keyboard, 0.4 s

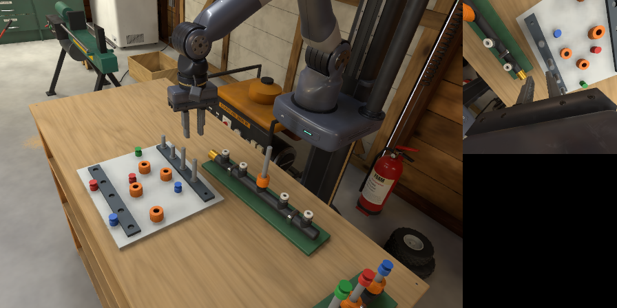R -54 448 678, 5 100 -7, -89 1 -45, 26. Base. Camera 577, 6 60 80, 100 -10 0

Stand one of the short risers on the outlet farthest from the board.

> a47 f36 w23 i3 q4 j2
